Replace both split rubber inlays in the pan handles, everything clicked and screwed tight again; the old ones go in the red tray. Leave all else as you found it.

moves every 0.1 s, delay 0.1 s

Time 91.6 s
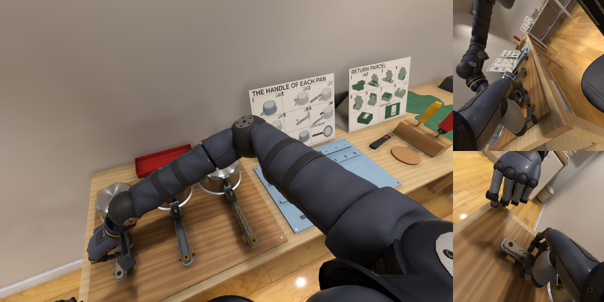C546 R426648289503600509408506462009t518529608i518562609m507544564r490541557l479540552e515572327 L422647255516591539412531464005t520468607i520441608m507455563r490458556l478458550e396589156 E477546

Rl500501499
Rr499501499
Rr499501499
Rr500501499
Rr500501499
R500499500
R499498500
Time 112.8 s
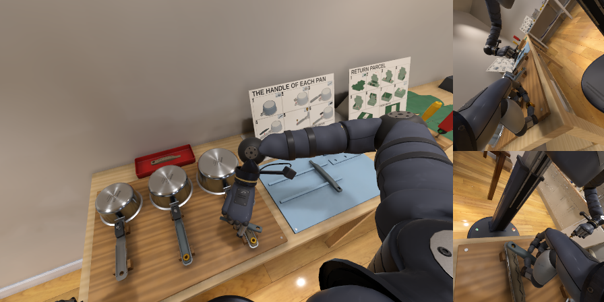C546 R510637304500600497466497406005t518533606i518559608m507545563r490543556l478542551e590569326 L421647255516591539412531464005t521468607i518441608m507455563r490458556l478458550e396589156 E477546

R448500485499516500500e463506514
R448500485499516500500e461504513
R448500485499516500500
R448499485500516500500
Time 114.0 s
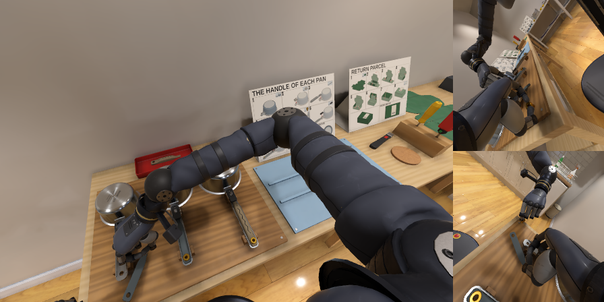C546 R445636284502600492414497449000t518539604i520551606m507544565r490542558l478541553e535572334 L422647255516591539412531464005t520467607i518441608m507455563r490458556l478458550e396589156 E477546

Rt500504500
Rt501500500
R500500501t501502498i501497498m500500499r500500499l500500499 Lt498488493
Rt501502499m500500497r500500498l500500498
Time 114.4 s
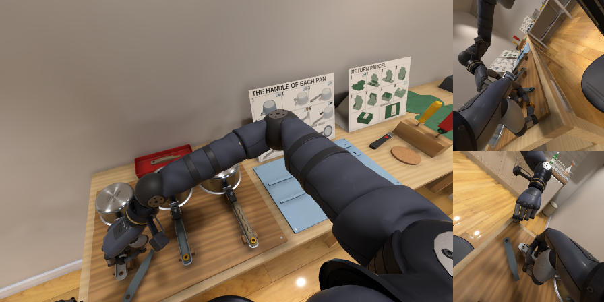C546 R442636284501600492412496452000t517540606i519552608m507543574r490540566l479539560e533572333 L421647255516591539412531464005t520467607i518441608m507455563r490458556l478458550e396589156 E477546

R500500500t500504498i501496498
R500500500500503500500t500499500i500501500 L493497499
R500500499500508500500t498489502i498513501m500500501r500500501 L483494497
R500500499501513500500t497480502i497522501m499500503r500500502l500500501 L475492495
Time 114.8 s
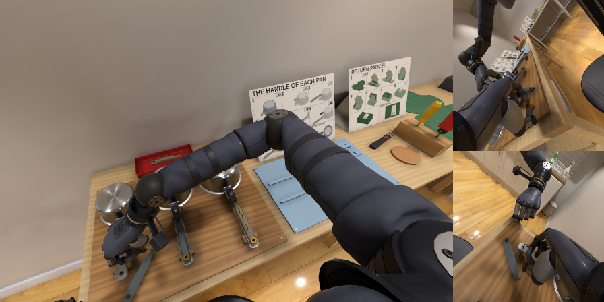C546 R442636284500600491412496453000t518540606i520551607m507543571r490540564l479539558e533572333 L420647255516591539412531464005t518467607i518440609m507455563r490458556l478458550e396589156 E477546

R500500498501516499500t498481500i497523500l500500502 L471492494
R499500498500518500500t499486500i498515499 L470491494
R499500499501519500500t500493499 L470491495e495494501
R499501499501519500500t501497500 L470491495
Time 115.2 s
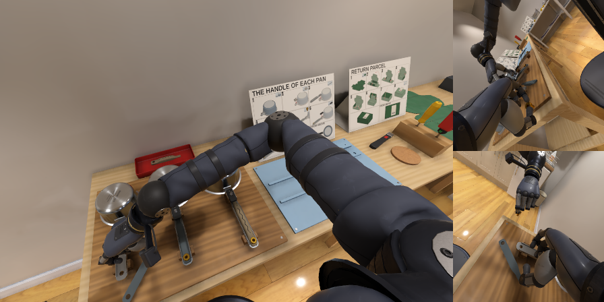C546 R442636283499600492403497474025t515519607i516576608m506543574r490540566l478539560e534574333 L409643253516590539412531464005t518467607i518440609m507455563r490458556l478458550e396588155 E477546

R499501498501519500500 L470491495
R499500498500519499500 L473492496
R499500498500519499500 L478494496
R499500498501519500500 L486496498i502512493
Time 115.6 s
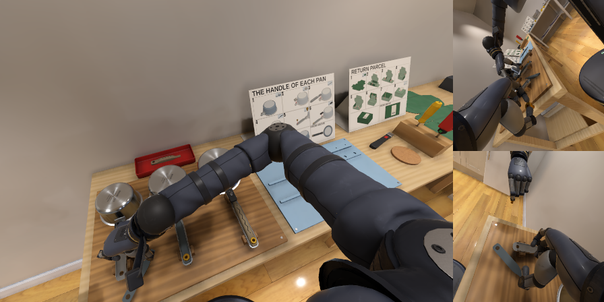C546 R441636283498600494400498502029t516516607i516578607m506543574r490540566l478539560e534581331 L396639251516591539412531464005t518467607i518440609m507455563r490458556l478458550e394586156 E477546

R499500498501519500500e490511493 L494498499
R500501498501519499500
R500501498501519499500
R499501498501519500500
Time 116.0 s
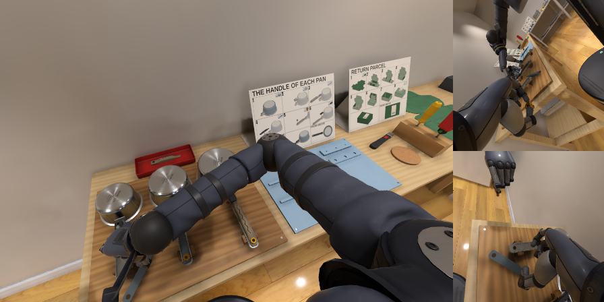C546 R441636282497600495405498530029t516516607i516578607m506543574r490540566l478539560e530587328 L392638250516591539412531464005t518467607i518440609m507455563r490458556l478458550e393586156 E477546

R499500498501519500500
R499500498501519499500
R499500498501519499500e482507489
R499500498501518499500
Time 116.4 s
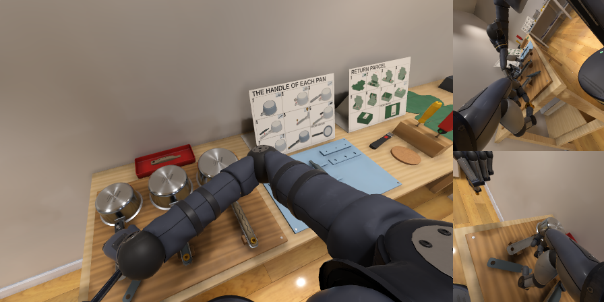C546 R440636281496600497417498556029t516516607i516578607m506543574r490540566l478539560e524592323 L392638250516591539412531464005t518467607i518440609m507455563r490458556l478458550e393586156 E477546

R499501499500518499500
R499501498500519499500e486517482
R499500499501519499500e487522478
R499500498500519499500
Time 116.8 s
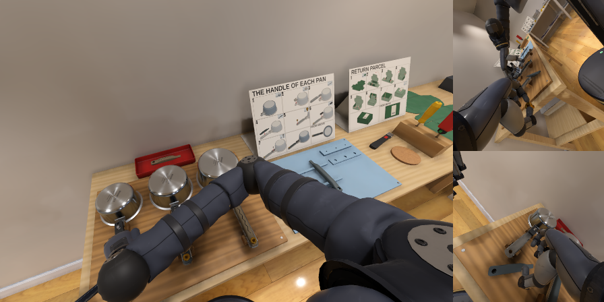C546 R440637281496600498435499576029t516516607i516578607m506543574r490540566l478539560e517597318 L392638250516591539412531464005t518467607i518440609m507455563r490458556l478458550e394586156 E477546

R499501498500519499500
R499500498500519499500
R499500498500519499500e482496490
R499500498500518499500e475473503
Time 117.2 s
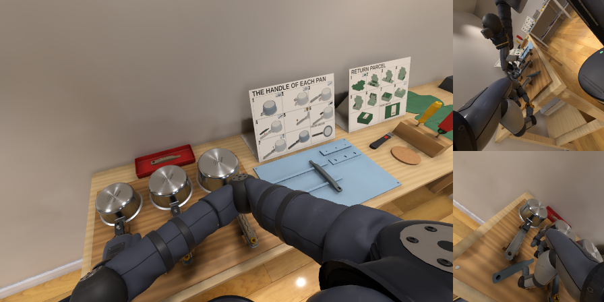C546 R439637280497600499459500591029t516516607i516578607m506543574r490540566l478539560e512603309 L392638250516591539412531464005t518467607i518440609m507455563r490458556l478458550e394586157 E477546

R499501499501518499500e472459508
R499500500501519499500e473459504
R499499499500520499500e476465499
R499500499499519499500e479472496
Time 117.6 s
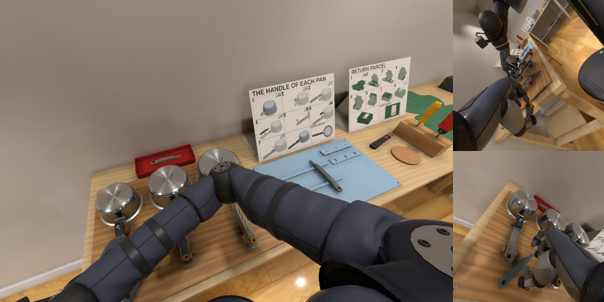C546 R439637280498600500486499599029t516516607i516578607m506543574r490540566l478539560e501590310 L393638250516591539412531464005t518467607i518440609m507455563r490458556l478458550e394586156 E477546

R499500499499519499500e482479493
R499500499499515499500e488486494
R499499499500507500500 Lt500489494i503512492
hold
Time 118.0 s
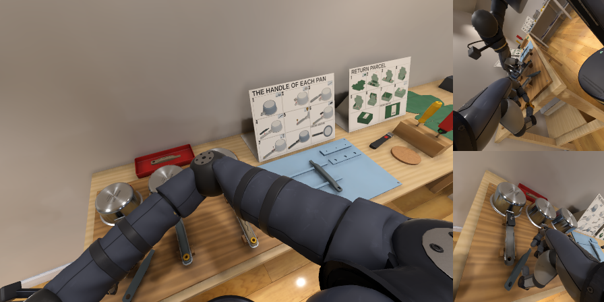C546 R439637279499600500512500599029t516516607i516578607m506543574r490540566l478539560e493580308 L393638250516591539412531464005t518467607i518440609m507455563r490458556l478458550e394586156 E477546

R501500500500500500500
hold
hold
Rt498501501i501498502
